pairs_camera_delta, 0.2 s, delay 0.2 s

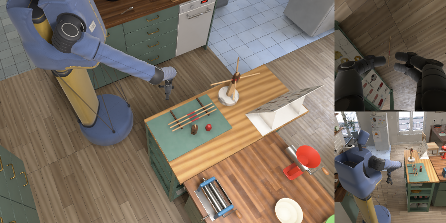R 3 -146 2340, -3 51 86, 8 -86 51, 19, tips 0 -21 159, 15 20 160, -15 20 160. Base. Camera 2419, 3 -50 -86

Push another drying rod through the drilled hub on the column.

position x=-1 y=+3 z=+6 rotation rx=+0.0 ry=+0.1 rz=+0.0 thumb thumb_x=+0 thumb_y=+0 thumb_z=-1 index index_x=+0 index_y=+0 index_z=+0 middle middle_x=+0 middle_y=+0 middle_z=+0 | base forward=+0 left=+0 turn_left=+0.0
